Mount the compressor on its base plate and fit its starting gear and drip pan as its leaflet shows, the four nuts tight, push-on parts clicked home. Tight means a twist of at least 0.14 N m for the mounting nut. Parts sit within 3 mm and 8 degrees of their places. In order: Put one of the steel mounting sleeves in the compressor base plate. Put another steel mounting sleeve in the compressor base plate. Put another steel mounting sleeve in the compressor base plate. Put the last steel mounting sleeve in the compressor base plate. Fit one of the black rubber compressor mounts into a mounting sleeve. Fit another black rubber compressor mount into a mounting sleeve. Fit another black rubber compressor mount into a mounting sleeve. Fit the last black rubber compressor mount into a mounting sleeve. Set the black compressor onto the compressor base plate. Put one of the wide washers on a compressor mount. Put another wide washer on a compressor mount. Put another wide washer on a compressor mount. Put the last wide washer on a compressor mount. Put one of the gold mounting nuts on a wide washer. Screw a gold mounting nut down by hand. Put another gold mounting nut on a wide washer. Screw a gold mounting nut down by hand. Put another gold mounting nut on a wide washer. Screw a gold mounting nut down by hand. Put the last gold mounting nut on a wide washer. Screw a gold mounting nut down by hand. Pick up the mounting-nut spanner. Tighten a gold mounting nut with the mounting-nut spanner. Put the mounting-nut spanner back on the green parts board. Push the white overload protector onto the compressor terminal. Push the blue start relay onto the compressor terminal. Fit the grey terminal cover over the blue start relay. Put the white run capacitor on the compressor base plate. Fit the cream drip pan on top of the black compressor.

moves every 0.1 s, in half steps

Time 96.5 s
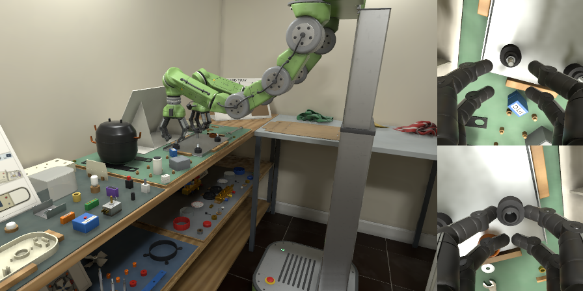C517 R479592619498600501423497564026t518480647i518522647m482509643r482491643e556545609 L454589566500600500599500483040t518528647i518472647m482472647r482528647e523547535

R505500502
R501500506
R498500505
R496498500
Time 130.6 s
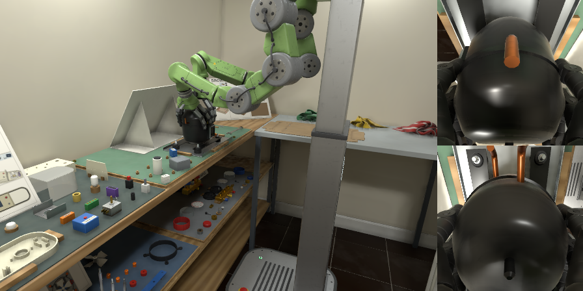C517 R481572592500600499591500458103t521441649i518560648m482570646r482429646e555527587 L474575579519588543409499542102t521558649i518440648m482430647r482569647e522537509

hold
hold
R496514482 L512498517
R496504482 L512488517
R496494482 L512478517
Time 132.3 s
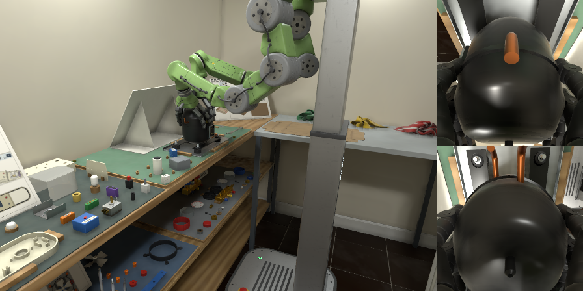C517 R480572592501600499591499458103t521441649i518559648m482570646r482429646e556526587 L474574579520589541409501542102t521558649i518440649m482431647r482569647e523537508

R505476478 L522460514
R502478486 L518460520
R495478489 L511462526
R488480488 L504464523
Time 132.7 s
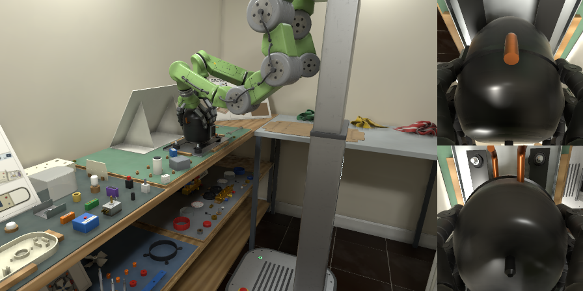C517 R481572593501600500591499458103t521441649i518559648m482570646r482429646e557526587 L475574580519589541409500542102t521558649i518440649m482430647r482569647e524537508

R483480481 L499462518
R487480475 L503462512
R494480472 L510464507
R501480473 L517464508
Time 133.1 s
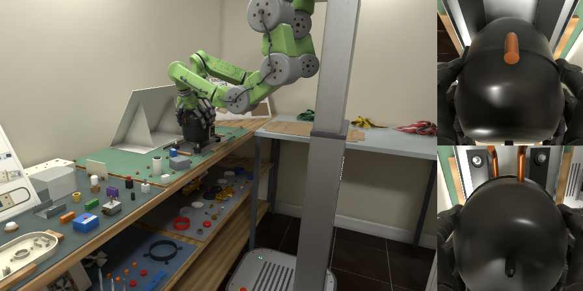C517 R480572592501600500591499458103t521441649i518559648m482570646r482429646e556526587 L474574580520589542410500543101t521558649i518440649m482431647r482569647e523537508

R503480477 L521464512
R502482484 L517464519
R498482490 L513464525
R492482488 L508466523
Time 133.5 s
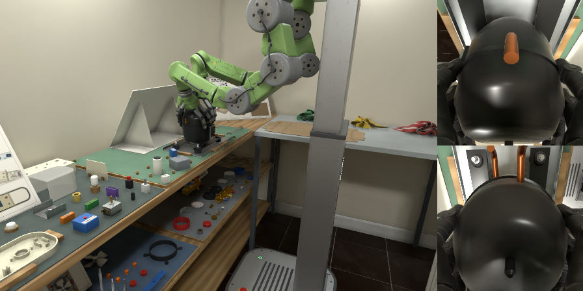C517 R481572592501600500591499458103t521441649i518559648m482570646r482429646e557527587 L475575579519589542409500542102t521558649i518440649m482430647r482569647e524538508

R486484484 L503466521
R488484479 L504466514
R493484475 L509468509
R498484477 L514468511
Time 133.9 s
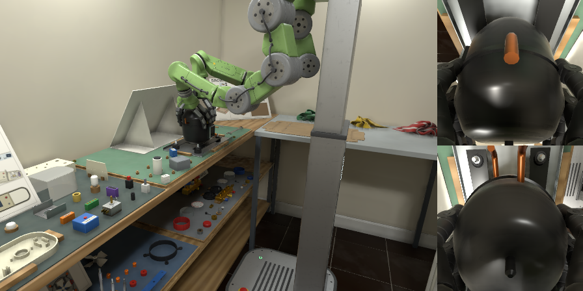C517 R481572592500600500591499458103t521441649i518559648m482570646r482429646e556527587 L474575579519589542410500543102t521558649i518440649m482430647r482569647e523537508

R502486479 L517468514
R502486484 L517468519
R499486487 L515470524
R496488486 L513470520
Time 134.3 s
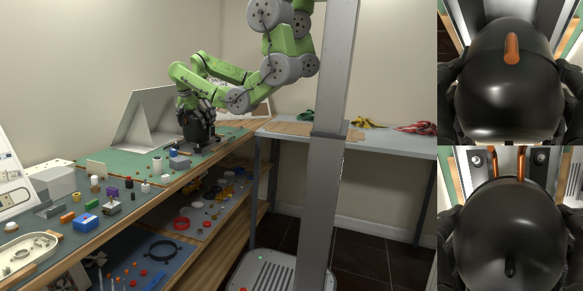C517 R481572592501600500591499458103t521441649i518559648m482570646r482429646e557527587 L475575579519589542409500542102t521558649i518440649m482430647r482569647e523538508

R494492483 L512474517
R494500481 L510482517
R495508480 L512490517
R496516482 L512500517
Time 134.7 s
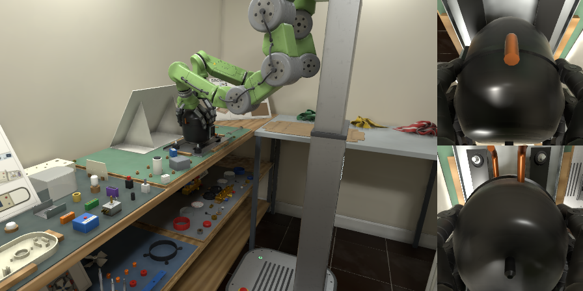C517 R481572592500600500591500458103t521441649i518560648m482570646r482429646e556527587 L475575579519589542409499542102t521558649i518440649m482430647r482569647e523537508

R496524482 L512506517
R496524482 L512508517
R496524482
hold
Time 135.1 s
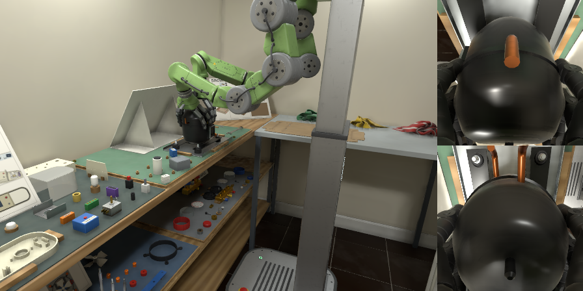C517 R481572592500600499591500458103t521441649i518560648m482571646r482430646e555527587 L475575579519588543409499542102t521558649i518440648m482430647r482569647e522537509

hold
R496514482 L513496518
R496504482 L513488518
R496494482 L512478517
